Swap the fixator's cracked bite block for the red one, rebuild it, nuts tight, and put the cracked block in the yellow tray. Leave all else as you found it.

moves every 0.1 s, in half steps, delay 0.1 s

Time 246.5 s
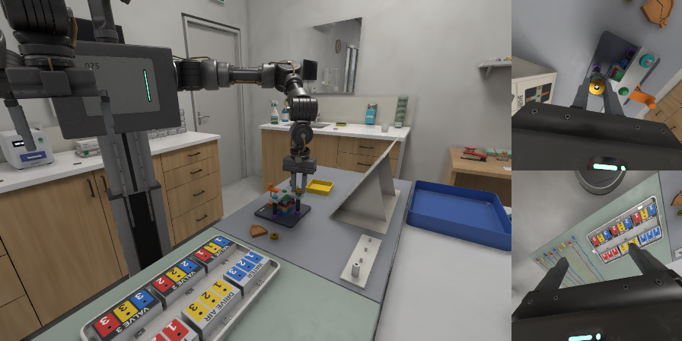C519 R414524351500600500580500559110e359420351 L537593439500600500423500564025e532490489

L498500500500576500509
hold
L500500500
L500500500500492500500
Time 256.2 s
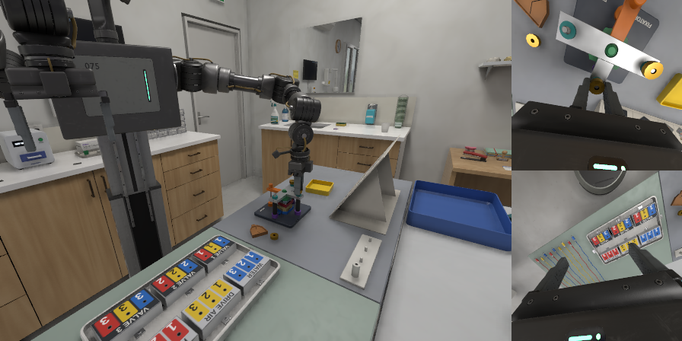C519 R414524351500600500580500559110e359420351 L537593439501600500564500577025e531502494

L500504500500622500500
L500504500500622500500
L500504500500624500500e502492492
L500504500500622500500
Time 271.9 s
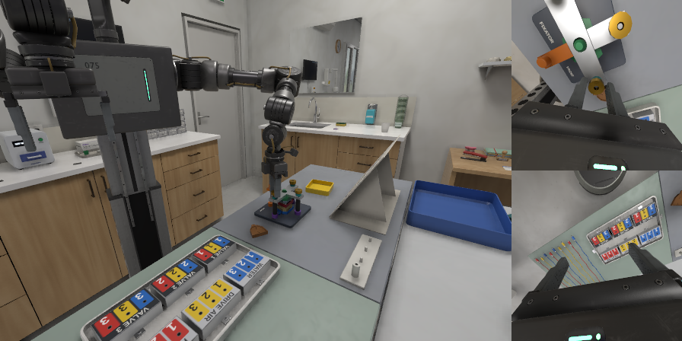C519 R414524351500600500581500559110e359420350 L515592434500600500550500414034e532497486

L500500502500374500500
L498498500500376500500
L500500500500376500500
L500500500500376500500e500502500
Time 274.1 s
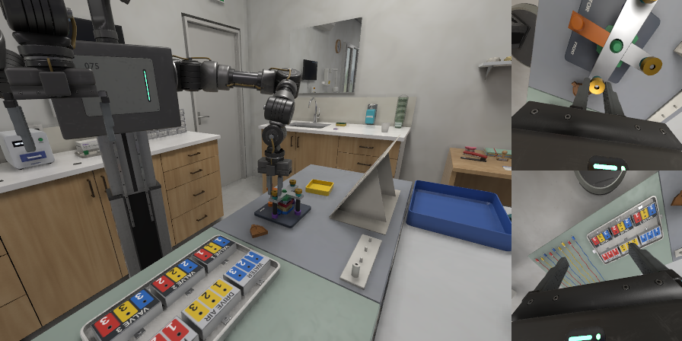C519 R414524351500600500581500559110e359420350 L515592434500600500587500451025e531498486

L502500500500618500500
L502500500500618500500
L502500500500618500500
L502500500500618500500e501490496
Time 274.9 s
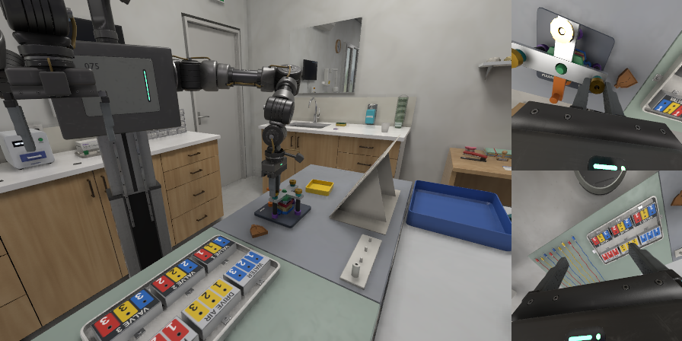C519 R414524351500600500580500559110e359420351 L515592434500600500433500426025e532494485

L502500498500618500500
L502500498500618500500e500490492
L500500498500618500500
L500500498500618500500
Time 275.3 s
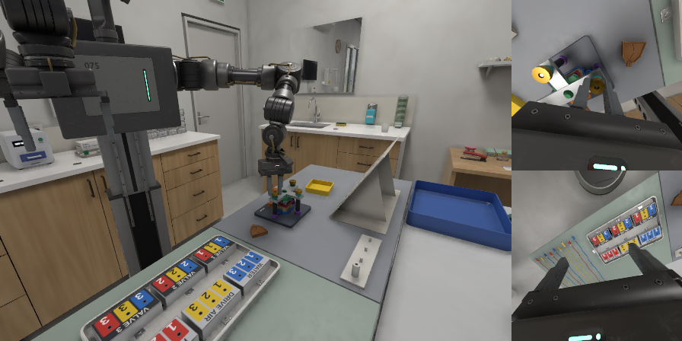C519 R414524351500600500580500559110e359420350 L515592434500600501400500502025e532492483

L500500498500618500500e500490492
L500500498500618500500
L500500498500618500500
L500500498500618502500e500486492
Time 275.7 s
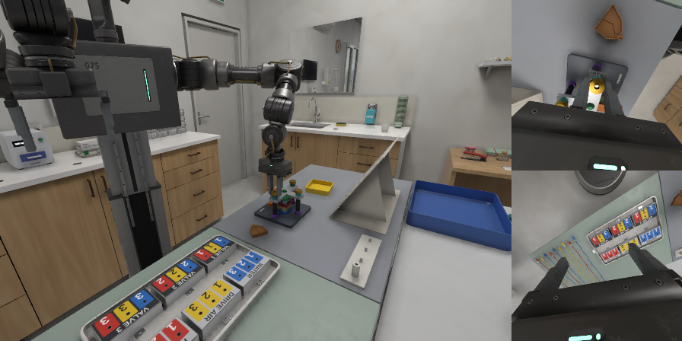C519 R414524351500600500580500559110e359420350 L515592434500600500435500576025e532490482

L498500498500616502500
L498500498500608500510
L498500498500570500509
L498500500500528500500
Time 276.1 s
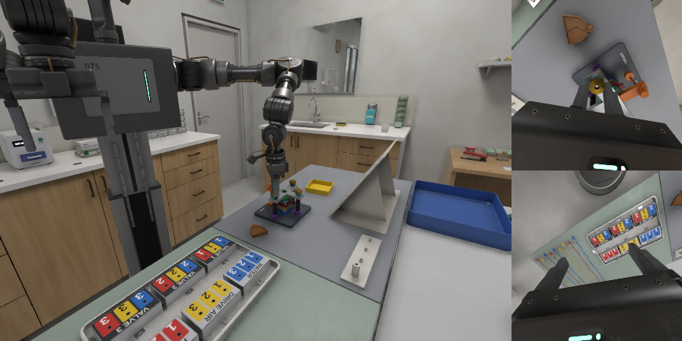C519 R414524351500600500581500559110e359420351 L515592434500600500501500600025e532488481

hold
L500500500
hold
L500500500500492500500
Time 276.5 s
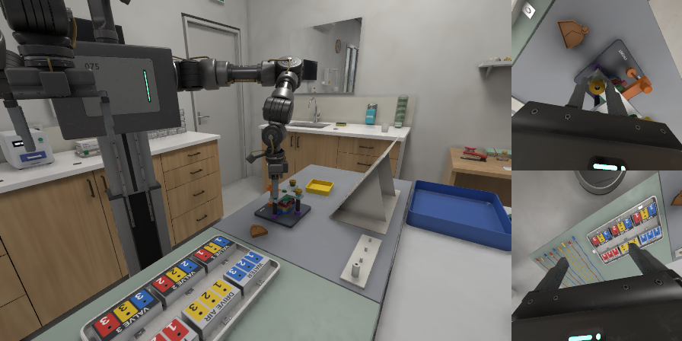C519 R414524351500600500581500559110e359420351 L515592434500600500503500600034e532488481

L500500500500450500500
L500500500500404500500
L500500500500380500500e501508506
L500500502500378500500
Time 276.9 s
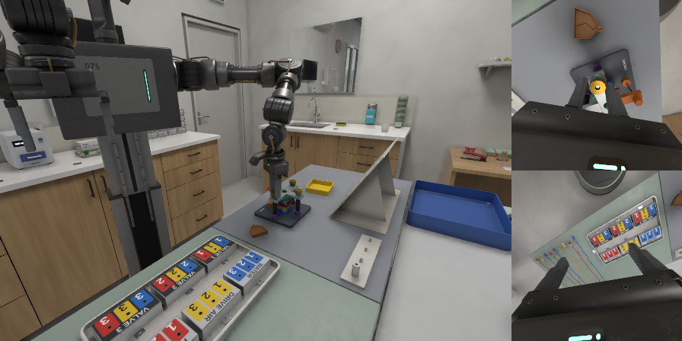C519 R414524351500600500581500559110e359420350 L515592434500600500449500586034e532490482

L500500500500376500500
L500500500500376500500e501506506
L500500500500376500500
L498500500500376500500
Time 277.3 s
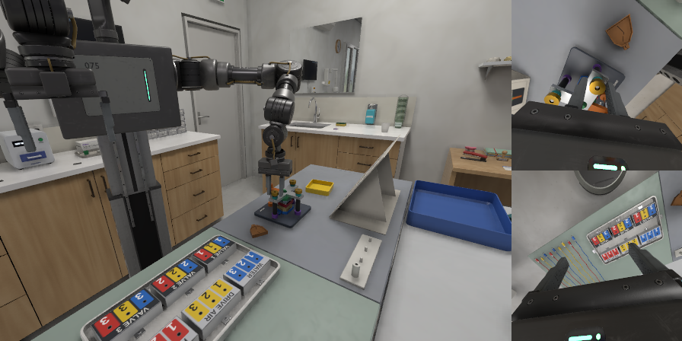C519 R414524351500600500581500559110e359420350 L515592434500600500403500525034e532491483

L498500500500374500500
L500500500500376498500e500508502
L500500500500376498500
L500500500500376500500
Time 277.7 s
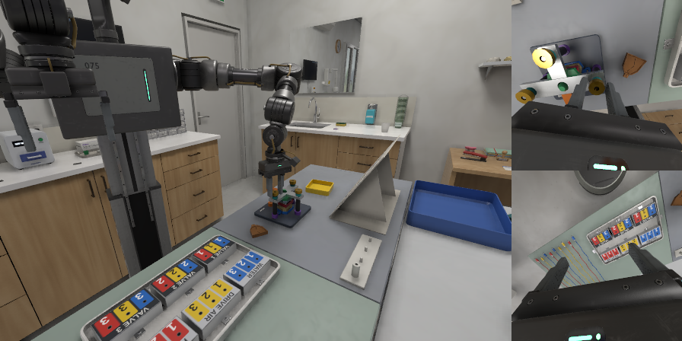C519 R414524351500600500581500559110e359420350 L515592434500600500427500432034e532494484

L500500502500376500500e500508508
L500498500500376500500
L498500500500376500500
L500500500500376500500e500506502
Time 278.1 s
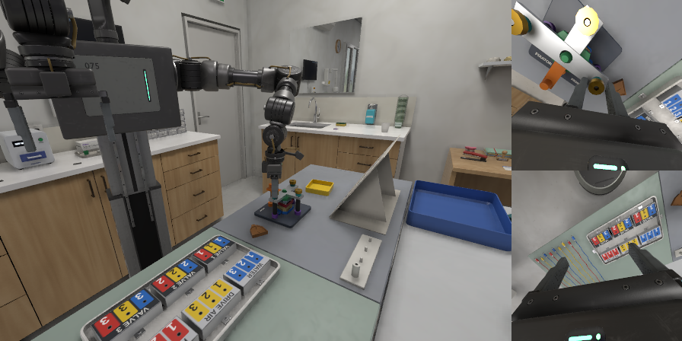C519 R414524351500600500580500559110e359420350 L515592434500600500508500400034e532496486

L500500500500374500500
L500498500500376500500
L500500500500374500500
L500500500500376500500e500504502
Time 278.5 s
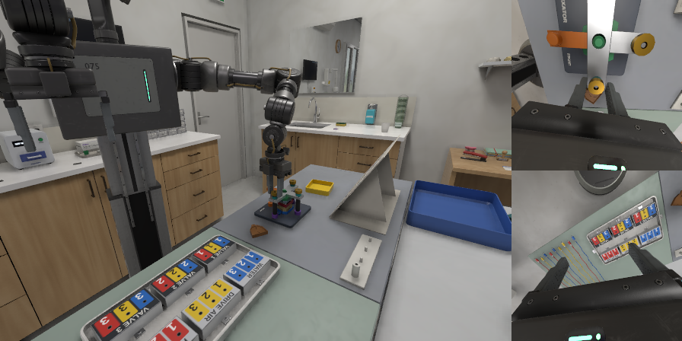C519 R414524351500600500581500559110e359420351 L515592434500600500583500444034e531498487

L500500500500376500500
L498500500500376500500
L498500500500376500500
L500498500500380500466e500502500
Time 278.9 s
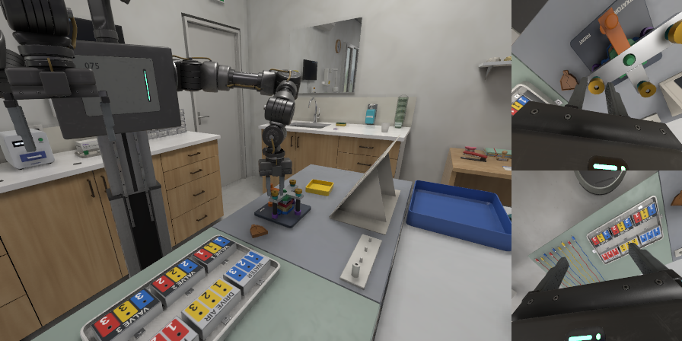C519 R414524351500600500581500559110e359420350 L515592434500600500595500530034e531499487

L500500502500412500500
L500500500500448500500
L500500500500476500500
hold
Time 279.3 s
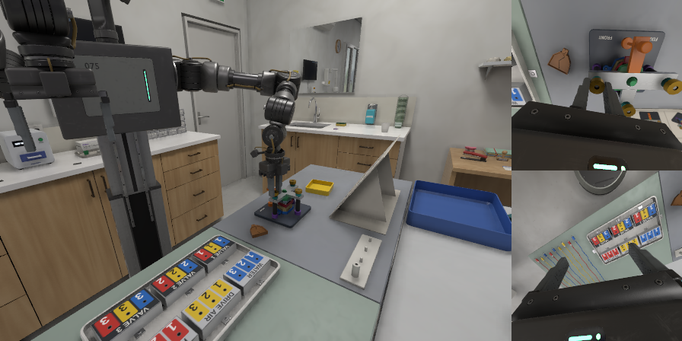C519 R414524351500600500581500559110e359420350 L515592434501600500573500569025e531499487

hold
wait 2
L500500500500550500500
L500500500500600500500
L500500500500622500500
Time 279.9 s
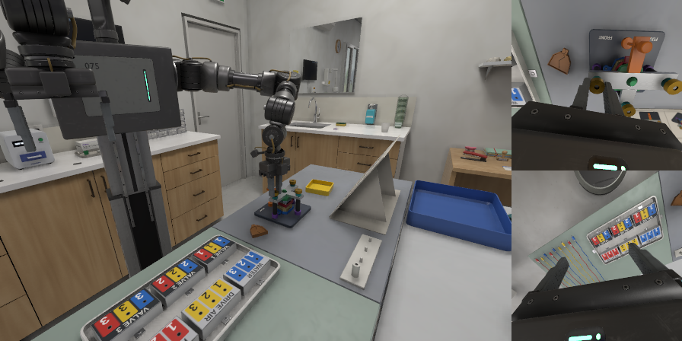C519 R414524351500600500581500559110e359420350 L515592434500600500587500550025e531499487

L500500500500624500500e501486494
L500500500500626500500
L500500500500624500500
L502500500500624500500
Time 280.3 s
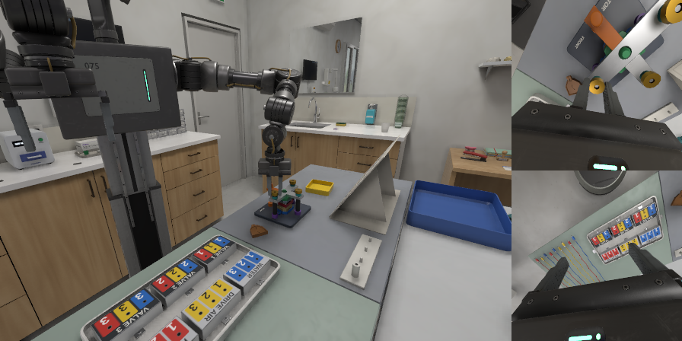C519 R414524351500600500581500559110e359420350 L515592434500600499597500475025e531497486

L502500500500626500500
L502500500500626500500e501486494
L502500500500624498500
L502500500500624498500
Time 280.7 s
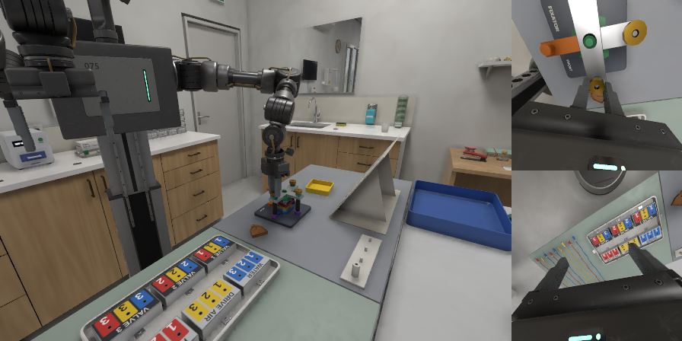C519 R414524351500600500581500559110e359420350 L514592434499600500540500409025e532496486

L502500498500624500500
L502500498500626500500
L502500498500626500500e501486494
L502500498500626500500
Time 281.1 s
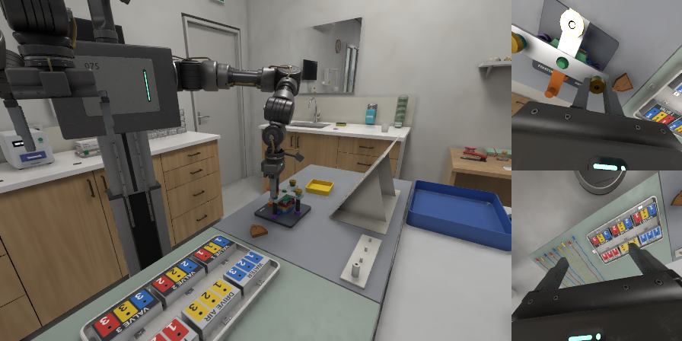C519 R414524351500600500580500559110e359420351 L515592434500600500444500417025e532494484

L502500498500624500500
L502500498500624500500
L500500498500624500500e500490492
L500500498500626500500
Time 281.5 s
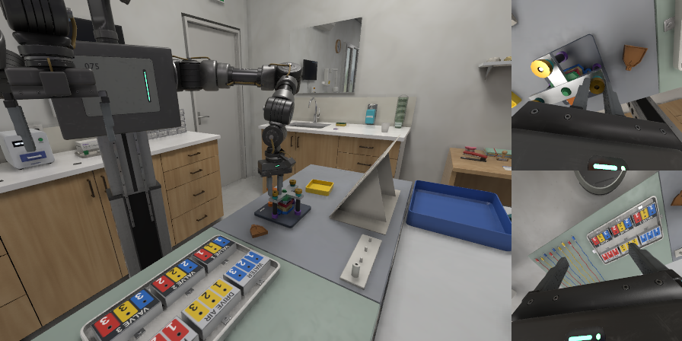C519 R414524351500600500580500559110e359420351 L515592434500600500402500480025e532493484

L500500498500624500500
L500500498500624502500e500486492
L500500498500626502500
L498500498500626500500
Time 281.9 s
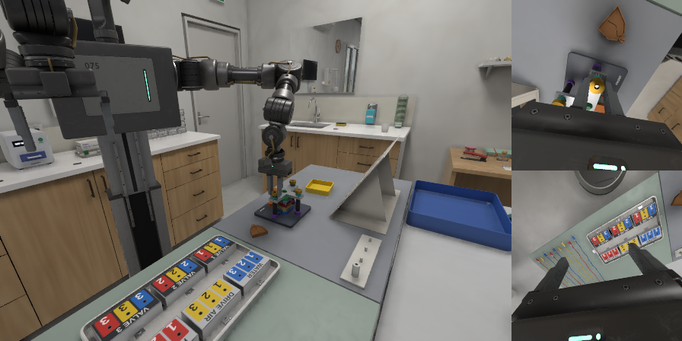C519 R414524351500600500581500559110e359420350 L515592434500600500431500572025e532490482

L498500498500616500510
L498500498500576500509
hold
hold
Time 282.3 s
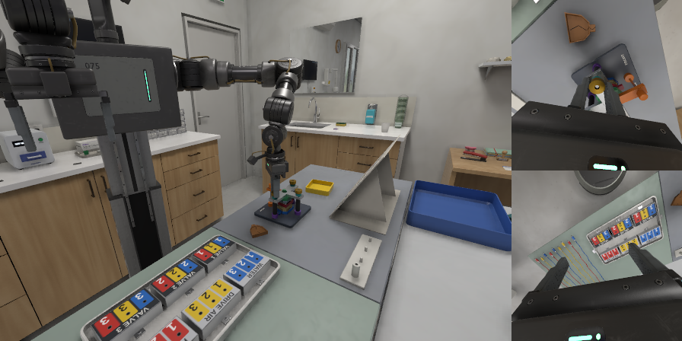C519 R414524351500600500581500559110e359420350 L515592434501600500491500600034e532489481

L500500502500492502500
L500500502500450502500
L500500502500404500500e500502500
L500500500500380500500
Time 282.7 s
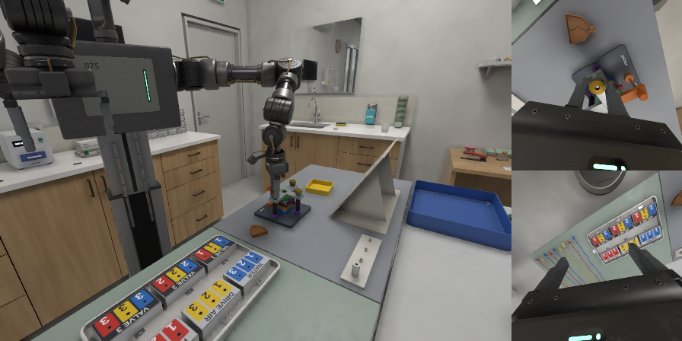C519 R414524351500600500581500559110e359420350 L515593434500600500468500595034e532490482

L500500498500376500500
L500500500500376500500
L500500500500374500500
L500500500500374500500e500506502
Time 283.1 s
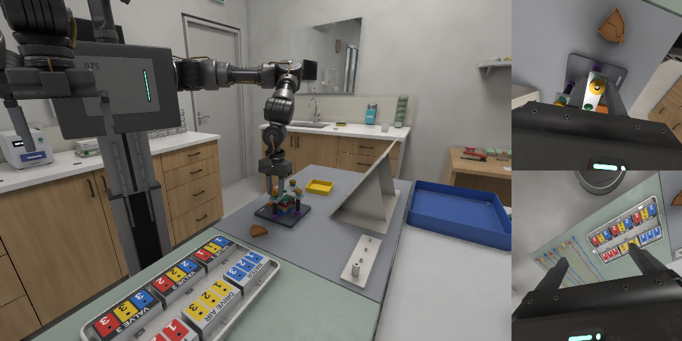C519 R414524351500600500581500559110e359420351 L515593434500600500406500535034e532492484

L500500502502376500500
L500498500500376500500
L500500500500376500500
L500500500500376500500
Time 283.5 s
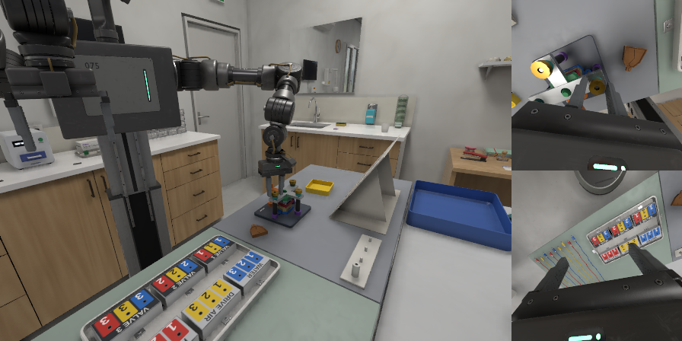C519 R414524351500600500581500559110e359420350 L515592434500600500414499449034e532494485

L500500502500376500500e500504502
L498500500500376500500
L498500500500374500500
L500500500502376500500
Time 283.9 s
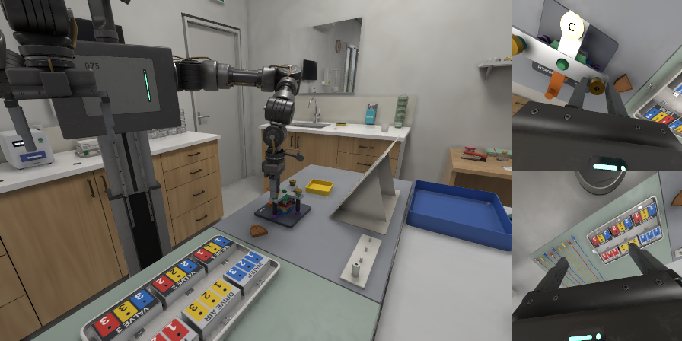C519 R414524351500600500580500559110e359420350 L515593434500600499486499401034e532496486

L500500500502376500500
L500500498500374500500e500502500
L500500500500374498500
L500498500500376498500
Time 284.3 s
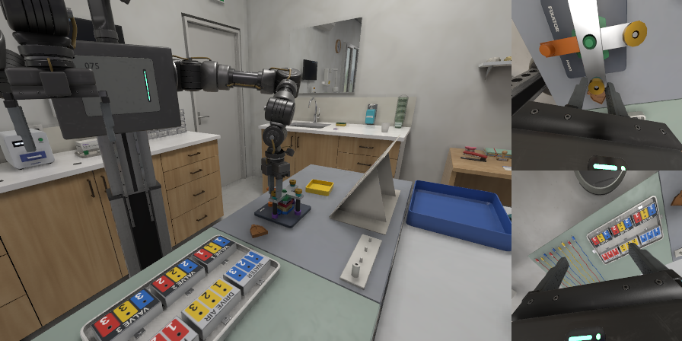C519 R414524351500600500581500559110e359420350 L515593434500600500569500428034e532497486

L498500502500376500500
L500500500500376500500
L500500500500376500500e500506502
L500498500500376500500
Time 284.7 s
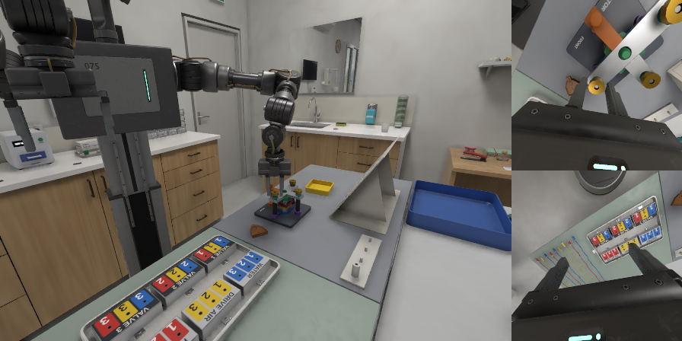C519 R414524351500600500581500559110e359420351 L515593434501600500600499509034e531499486

L498498500500382500466
L498500500500410500500
L500500500500448500500
L500500500500478500500
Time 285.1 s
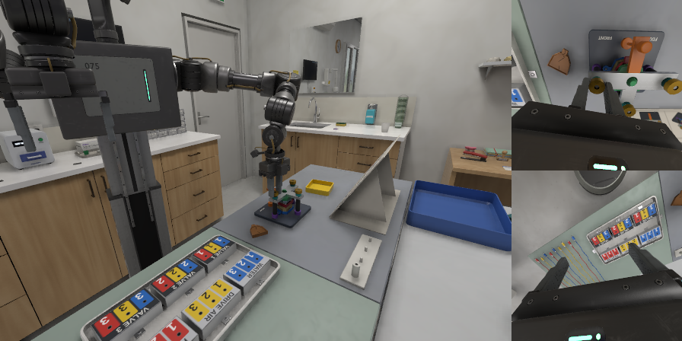C519 R414524351500600500581500559110e359420350 L515592434500600500569499573027e531501487

L500500500500492500500
hold
hold
hold
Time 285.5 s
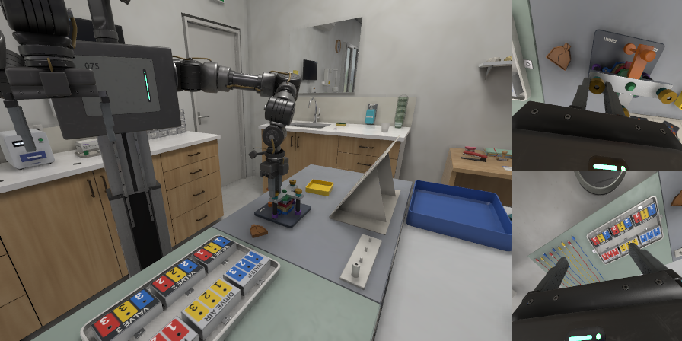C519 R414524351500600500581500559110e359420350 L515592434500600500564499577026e531501487

hold
L500502500500550500500e501492496
L500502500500600500500
L500502500500624500500
L500502500500626502500e501490496
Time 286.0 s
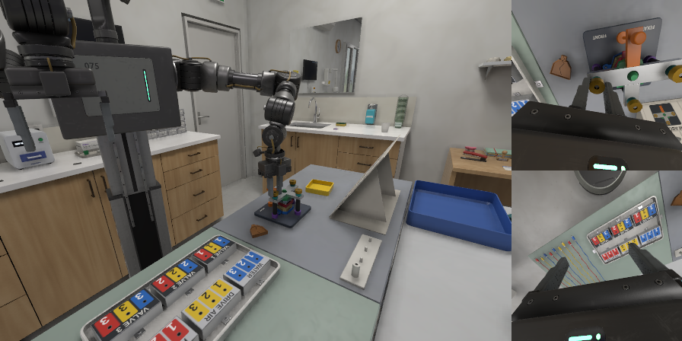C519 R414524351500600500581500559110e359420350 L515592434501600500591499542026e531500486

L500502500500626502500
L500502500500624500500
L500502500500624500500
L502502500500624500500e501490496
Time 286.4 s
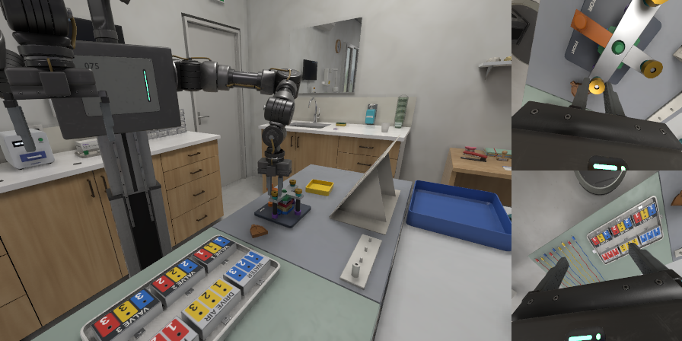C519 R414524351500600500580500559110e359420350 L515592434500600500584500445026e531498486

L502502500500624500500
L502500500500626500500
L502500500500626500500
L502500498500626500500e501486494
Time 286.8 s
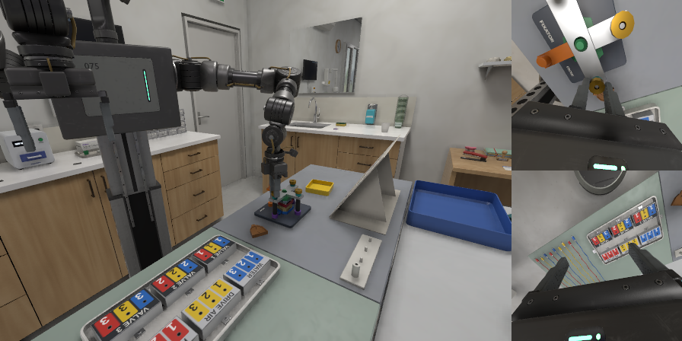C519 R414524351500600500581500559110e359420350 L515592434500600500509500400026e532496486

L502500498500624500500
L502500498500624500500
L502500498500624500500
L502500498500624500500
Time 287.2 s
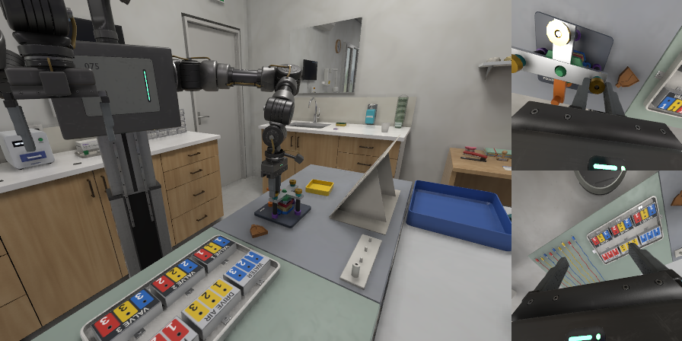C519 R414524351500600500580500559110e359420351 L515593434500600500428500431026e532494485

L502502498500624500500e500486490
L500502498500624500500
L500502498500624500500
L500502498500624500500
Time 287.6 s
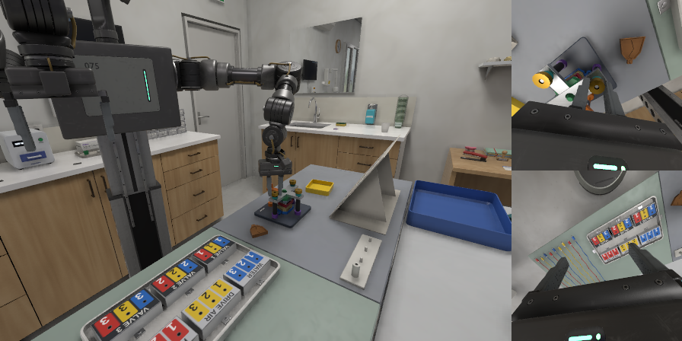C519 R414524351500600500581500559110e359420350 L515593434500600500401500513026e532492483

L500502498500624500500
L500502498500616500510e500490492
L500500498500574500508
L500500498500530500500
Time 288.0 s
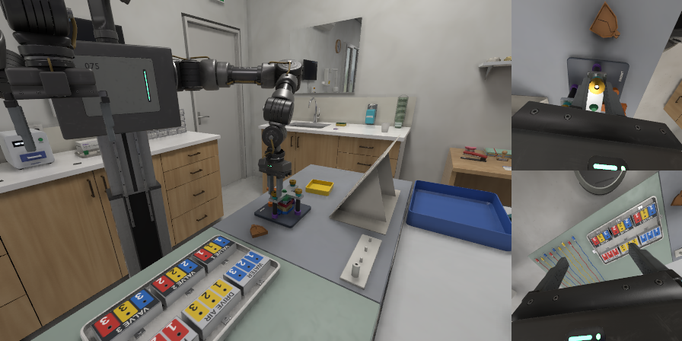C519 R414524351500600500581500559110e359420351 L515593434500600500437500578037e532490482

L500500500
L500500502500492500500
L500500502500450500500
L500500500500404500500
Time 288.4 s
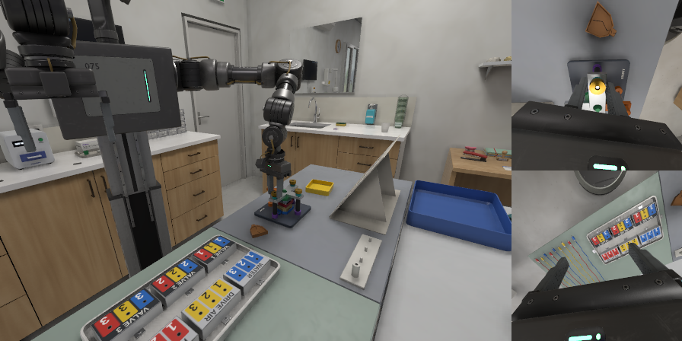C519 R414524351500600500581500559110e359420351 L515593434500600500429500570034e532491482

L498500500500382500500e500508502
L500500500500376500500
L500500500500376500500
L500500500500376500500
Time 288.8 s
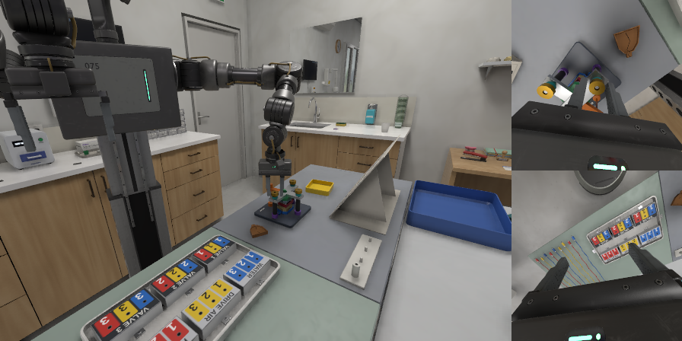C519 R414524351500600500581500559110e359420350 L515593434500600500400500490034e532493484

L500500500500376500500e500504502
L500500500500374500500
L498500500500376498500
L498500500500376498500
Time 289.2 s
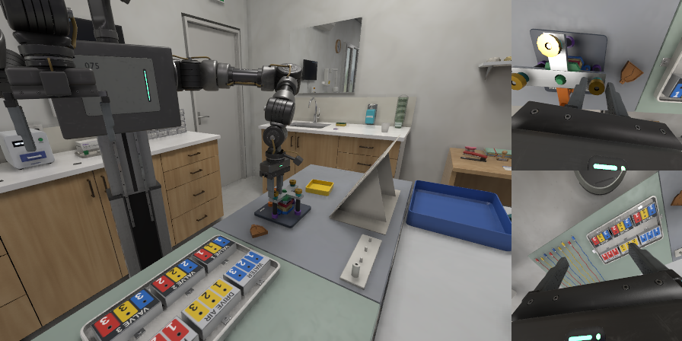C519 R414524351500600500581500559110e359420350 L515593434500600500445500416034e532495484

L500498500500374500500
L500500502500374500500e500504502
L500500500500376500500
L500500498500376500500
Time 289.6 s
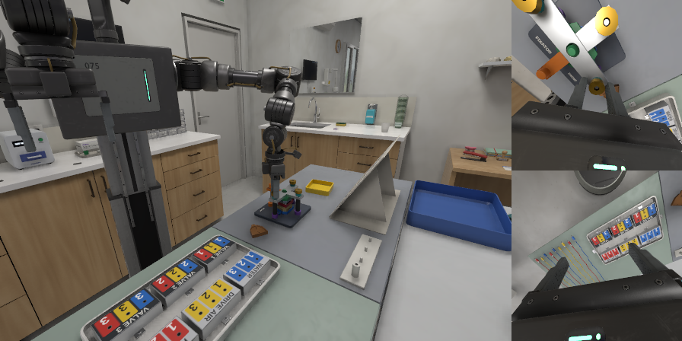C519 R414524351500600500580500559110e359420350 L515593434500600500532500405034e532496485

L500500500500376500500
L500500500500376500500
L500498500500376500500e500504502
L498500500500376500500
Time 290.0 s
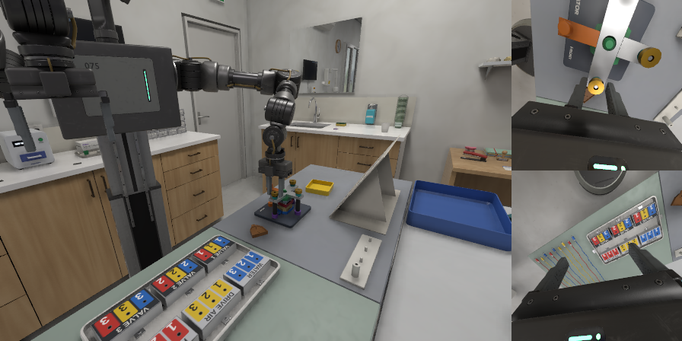C519 R414524351500600500581500559110e359420350 L515593434500600500594500465034e531498487

L498500500500376500500
L498500502500374500500
L500498500500374500500e500504502
L500500500500382500492
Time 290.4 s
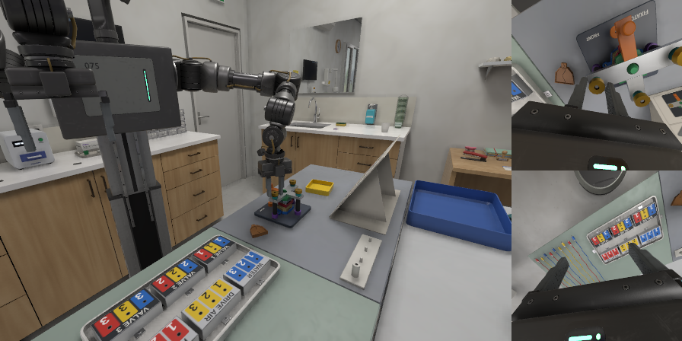C519 R414524351500600500581500559110e359420350 L515593434500600500591500542034e531500487

L500500500500414500500
L500500500500450500500
L500500500500480500492
L500500500500494500500
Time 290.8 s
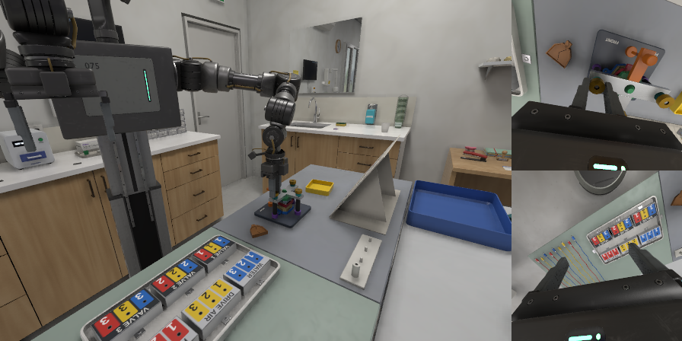C519 R414524351500600500581500559110e359420350 L515593434500600500556500583025e531501487

hold
hold
L500500500500500500492
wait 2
L498500500500550500500
L498502500500598500500e501490494
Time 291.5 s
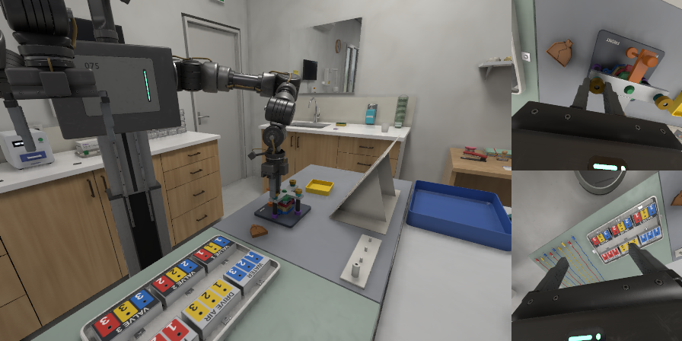C519 R414524351500600500581500559110e359420350 L515593434500600500565500576025e531501487

L500504500500620500500
L500504500500622500500
L500504500500622500500
L500504500500622500500e501492496
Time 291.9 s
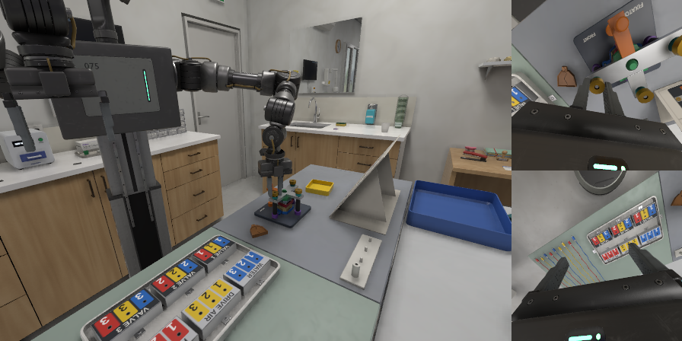C519 R414524351500600500581500559110e359420350 L515593434500600500600500499025e531499487

L500504500500622500500
L502504500500624500500
L502504500500624500500e501490496
L502504500500622500500
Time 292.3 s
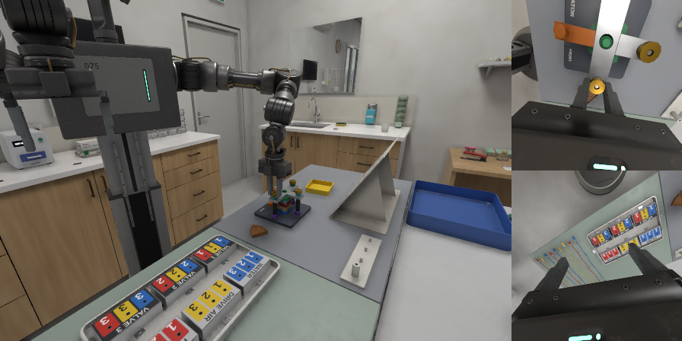C519 R414524351500600500581500559110e359420350 L515593434500600500563500422025e531497486

L502504500500622500500
L502504500500622500500
L502504498500622500500e501488494
L502504498500622500500
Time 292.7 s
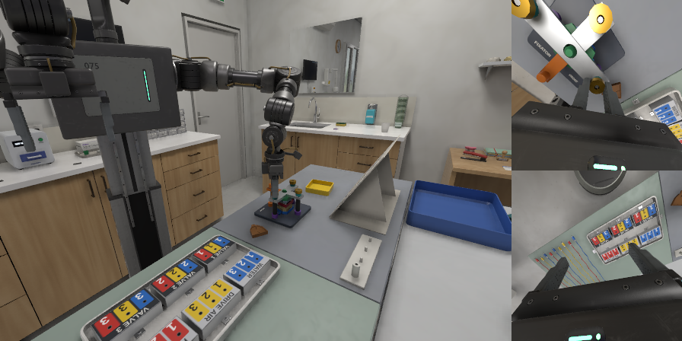C519 R414524351500600500580500559110e359420350 L514593434500600500480500402025e532495485

L502504498500622500500
L502504498500622500500
L502504498500622500500
L502504498500622500500e500488490
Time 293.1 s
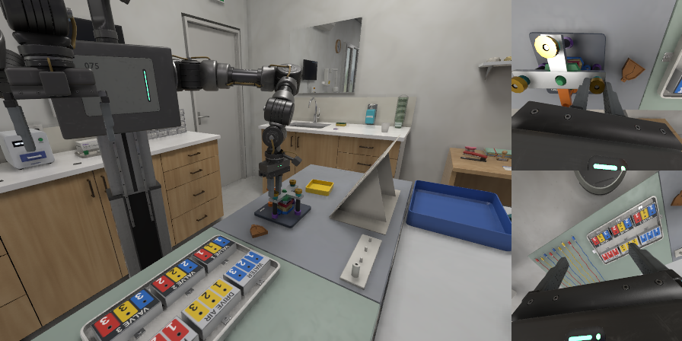C519 R414524351500600500580500559110e359420350 L515593434500600500412500452025e532494484

L502504498500624500500
L500504498500622500500
L500504498500624500500
L500504498500622500500e500490492
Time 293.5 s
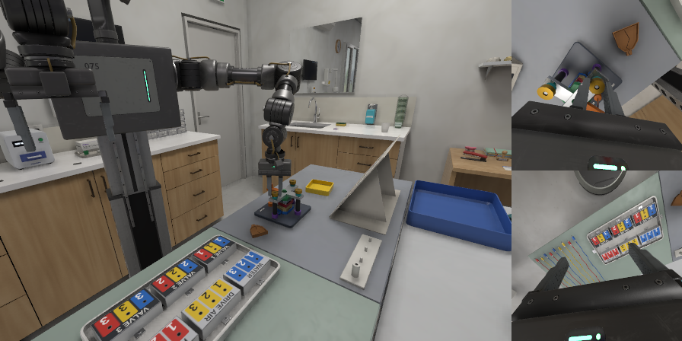C519 R414524351500600500580500559110e359420351 L515593434500600500407500537025e532492483

L500504498500624500500
L500504498500628500500
L500502500500628500492
L502502500500618500500e500486492
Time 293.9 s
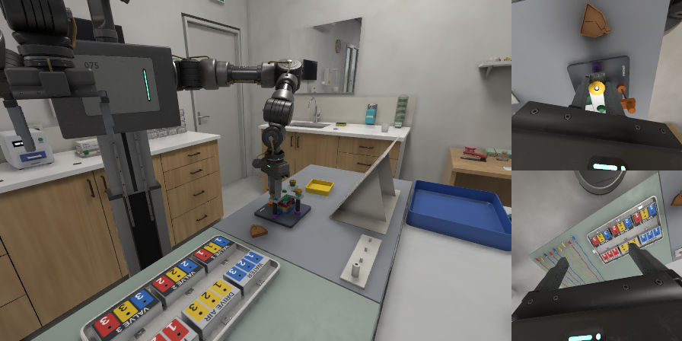C519 R414524351500600500581500559110e359420350 L515593434500600500470500595026e532490482

L502502498500574500500
L500500498500530500500
hold
L500500500500504500492
